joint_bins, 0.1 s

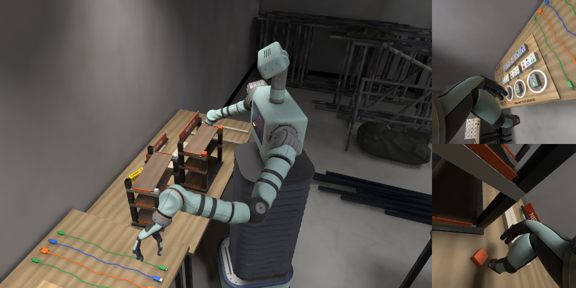R joints -14 49 0 67 108 -48 -55, 275 -541 73, -1 1 -100, 94 34 -1, 44, tips 12 11 104, 18 67 105, 3 68 105. L joints 42 58 -12 76 57 -93 31, 564 542 433, -4 45 -89, -99 -13 -2, 44, tips 13 -11 105, 18 -67 105, 4 -67 105. Torso joints 392. Base. Camera 461 1196 1336, -13 -80 -59, -99 15 1

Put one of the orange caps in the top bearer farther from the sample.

127 126 128 128 127 131 127 141 128 128 128 128 128 128 128 128 128 128 128 128 128 128 128 128 139 128 128 128 128 128 128 128 128 128 128 128 128 128
